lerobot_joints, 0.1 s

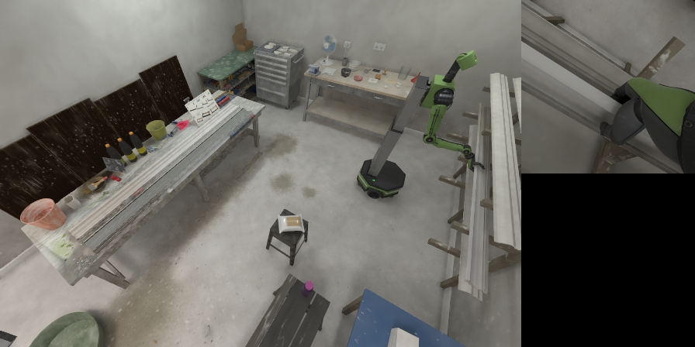R joints 7 8 86 -43 -171, 609 -265 914, 99 -12 -5, -5 -1 -100, 31, tips 17 38 120, 22 84 126, 4 83 127, -12 87 122. Torso joints 832. Base. Camera -382 -2263 2388, -35 54 -76, 86 50 -4
{"j1.pos": 6.8, "j2.pos": 8.2, "j3.pos": 85.6, "j4.pos": -42.6, "j5.pos": -170.5, "grip.pos": 32, "thumb_x.pos": 17.3, "thumb_y.pos": 37.6, "thumb_z.pos": 120.3, "index_x.pos": 21.6, "index_y.pos": 84.3, "index_z.pos": 126.3, "middle_x.pos": 3.9, "middle_y.pos": 82.7, "middle_z.pos": 127.3, "ring_x.pos": -12.3, "ring_y.pos": 87.1, "ring_z.pos": 122.4, "t1.pos": 832.2, "forward.pos": 0.0, "left.pos": 0.0, "turn_left.pos": 0.0}

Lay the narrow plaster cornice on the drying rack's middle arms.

{"j1.pos": 6.4, "j2.pos": 8.2, "j3.pos": 85.4, "j4.pos": -42.7, "j5.pos": -170.4, "grip.pos": 67, "thumb_x.pos": 13.3, "thumb_y.pos": 0.6, "thumb_z.pos": 123.3, "index_x.pos": 20.6, "index_y.pos": 81.3, "index_z.pos": 125.3, "middle_x.pos": 3.9, "middle_y.pos": 82.5, "middle_z.pos": 125.3, "ring_x.pos": -12.3, "ring_y.pos": 86.0, "ring_z.pos": 121.4, "t1.pos": 832.4, "forward.pos": -0.1, "left.pos": 0.0, "turn_left.pos": 0.0}
